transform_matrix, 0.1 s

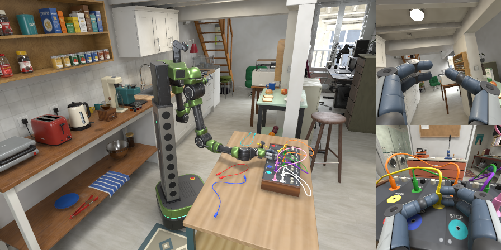R 504 -652 84, 82 -56 -6, -55 -83 11, 2, tips 0 -8 126, 12 11 131, -12 10 131. L 496 475 449, 69 52 51, 69 -69 -22, 21, tips 0 20 130, 12 -18 131, -12 -18 131. Base. Camera -446 -1693 877, 28 88 -39, 95 -32 -5
right matrix: 0.117 -0.553 0.825 0.504 0.057 -0.825 -0.562 -0.652 0.992 0.113 -0.065 0.084; gripper: 0.002; thumb: 0.000 -0.008 0.126; index: 0.012 0.011 0.131; middle: -0.012 0.010 0.131
left matrix: -0.238 0.686 0.688 0.496 -0.497 -0.694 0.520 0.475 0.834 -0.218 0.507 0.449; gripper: 0.021; thumb: 0.000 0.020 0.130; index: 0.012 -0.018 0.131; middle: -0.012 -0.018 0.131
base: 0.000 0.000 0.000

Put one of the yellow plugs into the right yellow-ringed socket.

right matrix: 0.122 -0.553 0.824 0.503 0.051 -0.825 -0.562 -0.652 0.991 0.111 -0.073 0.069; gripper: 0.000; thumb: 0.000 0.011 0.111; index: 0.012 -0.007 0.119; middle: -0.012 -0.009 0.118
left matrix: -0.239 0.686 0.687 0.497 -0.499 -0.694 0.519 0.474 0.833 -0.219 0.508 0.450; middle: -0.012 -0.019 0.131
